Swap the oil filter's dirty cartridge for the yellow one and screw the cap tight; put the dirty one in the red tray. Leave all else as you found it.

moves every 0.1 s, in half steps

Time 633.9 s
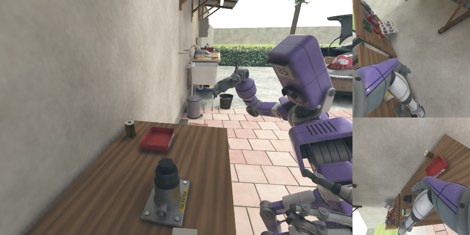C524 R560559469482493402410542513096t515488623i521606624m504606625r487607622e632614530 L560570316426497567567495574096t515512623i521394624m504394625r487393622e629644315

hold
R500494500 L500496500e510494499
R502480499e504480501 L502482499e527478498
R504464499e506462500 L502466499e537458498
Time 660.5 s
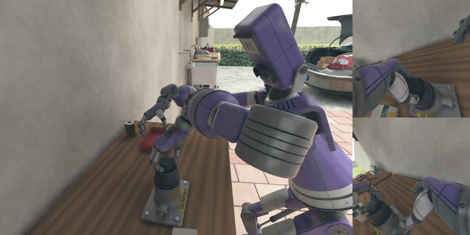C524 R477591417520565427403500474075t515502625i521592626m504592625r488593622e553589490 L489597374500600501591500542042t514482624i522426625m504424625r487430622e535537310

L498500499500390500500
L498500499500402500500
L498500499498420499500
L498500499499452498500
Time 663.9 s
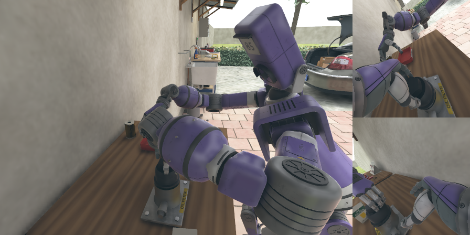C524 R477592416520565427403500474075t515502625i521592626m504592625r488593622e553589490 L488597373500600500497500400061t515491624i522416625m504415626r487415622e540555299

L501498502501610502500
L501500504501608502500
L501500502500608500500
L500500500500612500500
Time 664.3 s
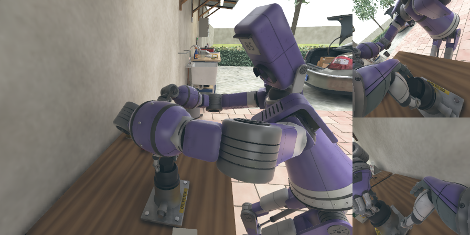C524 R477592416520565427403500474075t515502625i521592626m504592625r488593622e553589490 L489597373500600500427500432061t515491624i522416625m504415626r487415622e527543314

L500500500500610500500
L500500500500610500500
L500500500498610501500
L500500500499606502500
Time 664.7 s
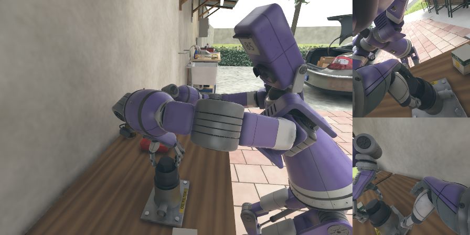C524 R477592417520565427403500474075t515502625i521592626m504592625r488593622e553589490 L489597374500600500400500506061t515491624i522416625m504415626r487415622e517540330

L500500500499608502500
L500500500498608501500
L500500500500598500500
L500500500500580500500
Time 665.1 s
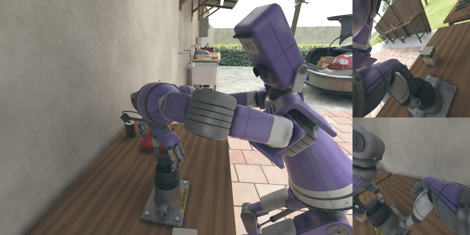C524 R477592417520565427403500474075t515502625i521592626m504592625r488593622e553589490 L489597374500600501431500572061t515491624i522416625m504415626r487415622e515538337

L500500500500552500500
L500500500500524500500
hold
hold
Lt500497500i499503500m500503500r500502500
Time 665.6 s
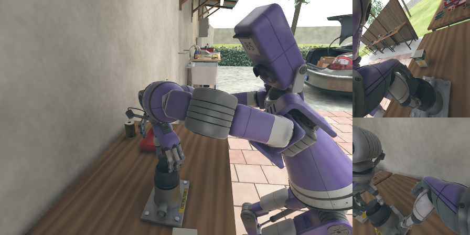C524 R477592416520565427403500474075t515502625i521592626m504592625r488593622e553589490 L489597374500600500444500583061t515491624i522416625m504415626r487415622e515537337

Lt500492500i499509500m500509500r500508500
Lt500488500i500512500m500512500r500512500
Lt500497500i500503500m500504500r500507500
Lt500494499i500502500m500501499r500504500
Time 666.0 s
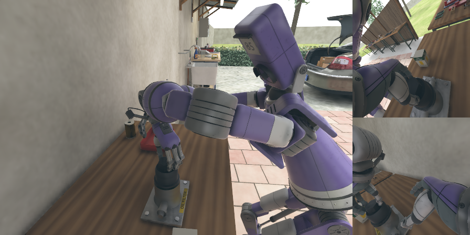C524 R477592416520565427403500474075t515502625i521592626m504592625r488593622e553589490 L489597374500600500443500582046t515484624i521424626m504422626r487425622e515537337

Lt502481497i499508499m500504498
Lt503469492i499516496m500508497
Lm500509497
L500500500500496500500t503468491i500520495m500513497r500502500
L499498498500474500500t503469491r500504500
L499498498500448500500t504470492i499519496
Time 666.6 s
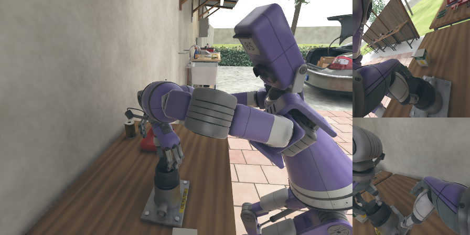C524 R477592417520565427403500474075t515502625i521592626m504592625r488593622e553589490 L489597374500600501438500578041t514481624i522425625m503424625r487428622e515537337

L499500498500420500500t504472492i499518496m501510498
L500500500500398500500t504474494i499516497
L500500500500388500500t504479495i499514497m501508498
L500500500500388500500
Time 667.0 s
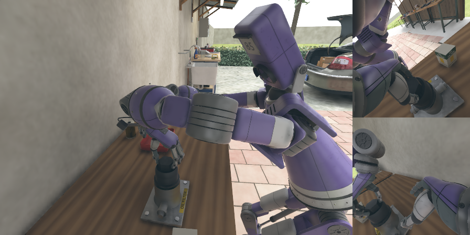C524 R477592416520565427403500474075t515502625i521592626m504592625r488593622e553589490 L489597374500600500402500522042t514481624i522425625m504424625r487430622e516539333

L500500500500388500500t503482497i498512498m500507499
L500498500500390500500t503480496i499513498m500508499
L500498500500386500500
L500500500500388500500i499514497m501508498
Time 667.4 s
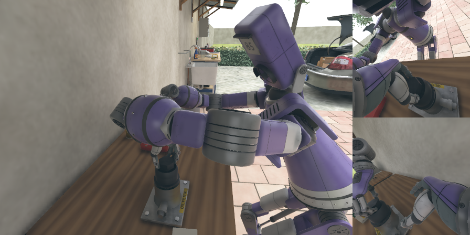C524 R477592416520565427403500474075t515502625i521592626m504592625r488593622e553589490 L489597374499600499418499443042t516481624i522424626m503424626r487430622e523542319

L500500500500388500500t501483496i498513497m501507498
L500500500502386499500t501487498i498510498m501505499
L500500500502388499500
L498500499500390500500t501482497i499512498m501506499
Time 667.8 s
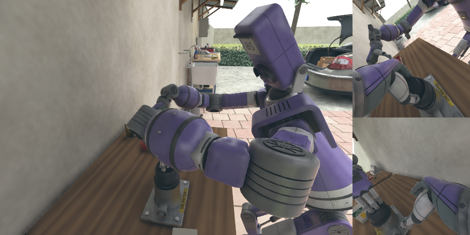C524 R477591416520565427403500474075t515502625i521592626m504592625r488593622e553589490 L489597373500600499485499401043t515482624i521425625m504424626r487430622e537550302

L498500501500392500500t501479495i499514497m501507498
L498500501501394502500t501478495
L498500501500396500500
L496500501502394499500
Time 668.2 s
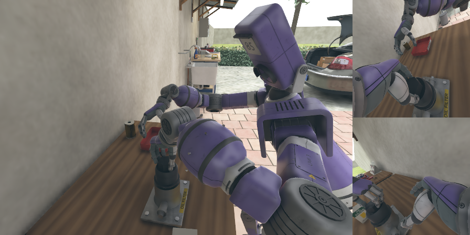C524 R477592416520565427403500474075t515502625i521592626m504592625r488593622e553589490 L489597374500600499558499419042t515482624i521425625m504425625r487430622e545564295

L496500501502392499500
L498500499500394500500
L498498499498390501500t503476495e467384539
L496498499498388501500
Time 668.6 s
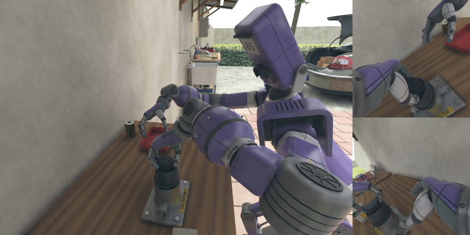C524 R477591416520565427403500474075t515502625i521592626m504592625r488593622e553589490 L489597374501600500599499483042t514482624i521426625m504425625r487430622e542551299

L496496499501388502500
L498494499501386502500
L496494499501398502500
L496492499500420500500
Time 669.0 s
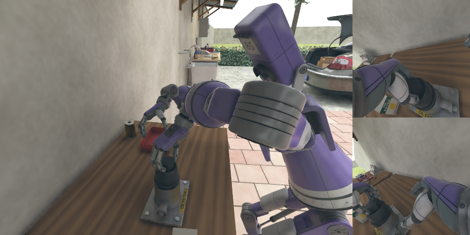C524 R477592417520565427403500474075t515502625i521592626m504592625r488593622e553589490 L489597374500600500582500557042t514483624i521426625m504425625r487430622e532528319

L498492499500446500500t505477495
hold
L500500500
hold
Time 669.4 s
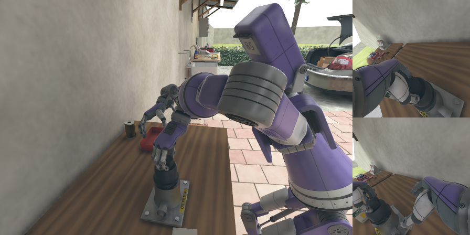C524 R477592416520565427403500474075t515502625i521592626m504592625r488593622e553589490 L489596374500600500566500575042t516482624i521425625m504425625r487430622e530524325

hold
L500486500t501477495
L500464500
L500440500
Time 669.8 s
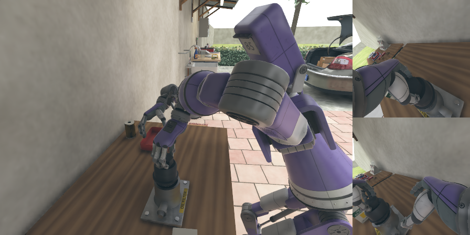C524 R477592416520565427403500474075t515502625i521592626m504592625r488593622e553589490 L488592374500600500566500575042t516482624i521425625m504425625r487430622e531523325

L500422500e524482495
L486422489e520490490
L467432472
L445456455
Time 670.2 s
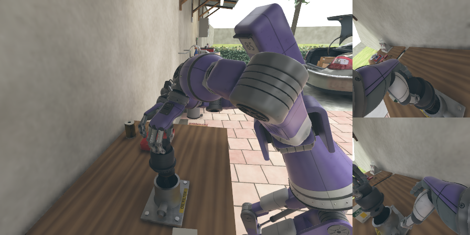C524 R477591417520565427403500474075t515502625i521592626m504592625r488593622e553589490 L485577371500600500566500575042t516482624i521425625m504425625r487430622e535521322

L427482444
L417496437
L414500433t500478495
L418502434
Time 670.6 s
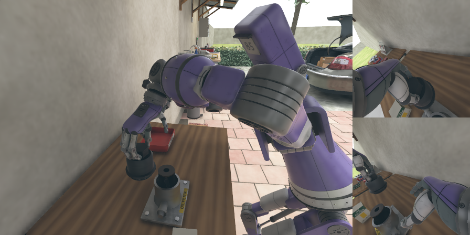C524 R477592416520565427403500474075t515502625i521592626m504592625r488593622e553589490 L468574359501600500566499575042t516482624i521425625m504425625r487430622e534525319

L421500437
L432500447
L449500461
L470500475
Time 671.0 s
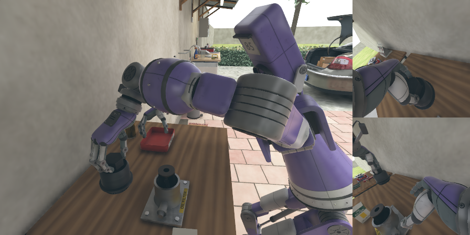C524 R477592416520565427403500474075t515502625i521592626m504592625r488593622e553589490 L454574348501600500566499575042t515482624i521425625m504425625r487430622e531527320

L487500491
hold
hold
R501500496
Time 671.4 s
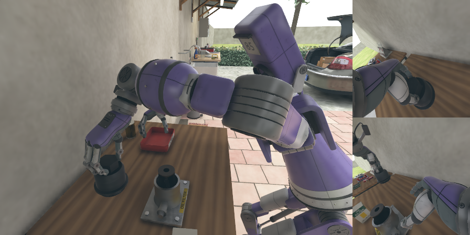C524 R477592417520565427403500474075t515502625i521592626m504592625r488593622e553589490 L453574347500600500566500575042t515482624i521425625m504425625r487430622e531528320

R506506477
R516512454
R525518428500502500500
R528524411
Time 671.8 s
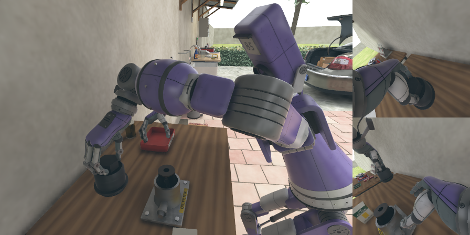C524 R479594408519565427403500475075t515502625i521592626m504592625r488593622e552590488 L453574347500600500566500575042t515482624i521425625m504425625r487430622e531528320

R531526399500502500500
R533528399500502500500
R529528412
R524530426498502501500
